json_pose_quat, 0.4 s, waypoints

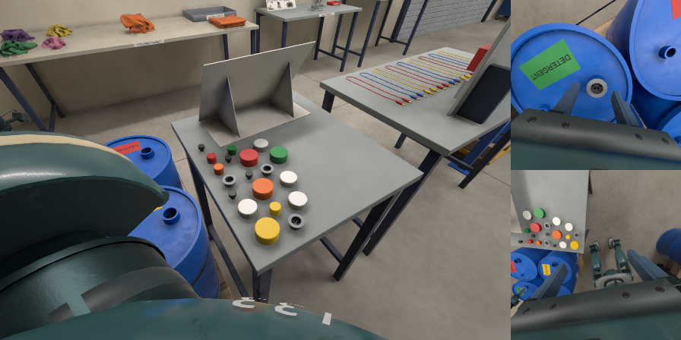R 414 46 478, 0 0 -100, 0 -100 0, 110. L 44 804 50, 0 -1 -100, 50 -87 1, 58. Base. Head 40 44. Camera 92 53 499, 55 46 -69, 64 -77 0
{"right": {"position": [0.414, 0.046, 0.478], "rotation": [0.000, -1.000, 0.000, 0.000], "gripper": 0.110}, "left": {"position": [0.044, 0.804, 0.050], "rotation": [0.004, 0.966, 0.257, -0.002], "gripper": 0.058}, "base": [0.000, 0.000, 0.000], "head": [0.698, 0.767]}

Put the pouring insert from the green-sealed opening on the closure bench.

{"left": {"position": [0.044, 0.804, 0.045], "rotation": [0.003, 0.966, 0.258, -0.002]}}
